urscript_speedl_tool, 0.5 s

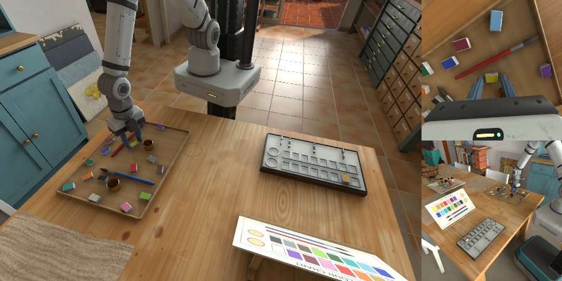R -274 545 552, 0 100 0, 68 0 73, 38. Camera 574, 1 70 72, 100 -1 0

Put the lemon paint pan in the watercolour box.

speedl(in_tool([0.000, 0.001, 0.012, 0.00, 0.00, 0.00]), a=5)
rq_move(166)
